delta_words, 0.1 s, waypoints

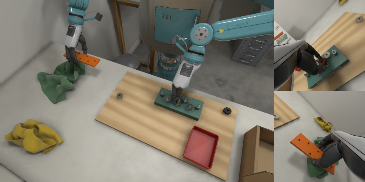R -272 483 524, 0 100 0, -44 0 -90, 40, tips 15 19 124, 21 73 125, 5 74 126. L 131 517 341, 0 100 0, 44 0 90, 10, tips 15 -29 124, 16 -65 125, 6 -44 69. Base. Camera 592, -4 83 56, 100 5 0

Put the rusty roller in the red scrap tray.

R right 0 close 14t501519496i500487498m499493498 L right 9 up 29 near 28 tipaway 0 close 10t500489497i501512497m500500496
